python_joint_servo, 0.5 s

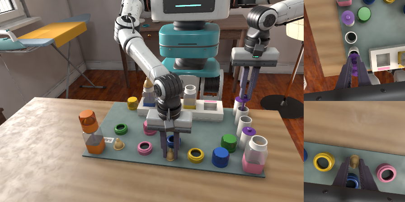R joints 81 -5 -107 36 -83 73 -139, 582 -19 24, 0 0 -100, 1 -100 0, 25. L joints 100 56 -105 123 -89 81 -113, 377 224 144, 0 0 -100, 1 -100 0, 13. Torso joints 378. Base. Camera 1050 57 558, -80 -21 -56, -21 98 -7
right.servo_j([1.409, -0.085, -1.859, 0.635, -1.448, 1.276, -2.423])
right.gripper.move(0.025)
left.servo_j([1.742, 0.974, -1.838, 2.142, -1.560, 1.411, -1.976])
left.gripper.move(0.013)
torso.move(0.378)
base.move(0.000, 0.000, 0.000)

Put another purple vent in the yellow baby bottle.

right.servo_j([1.410, -0.084, -1.859, 0.637, -1.448, 1.277, -2.422])
right.gripper.move(0.024)
left.servo_j([1.900, 0.781, -1.717, 2.134, -1.326, 1.524, -1.802])
left.gripper.move(0.000)
torso.move(0.377)
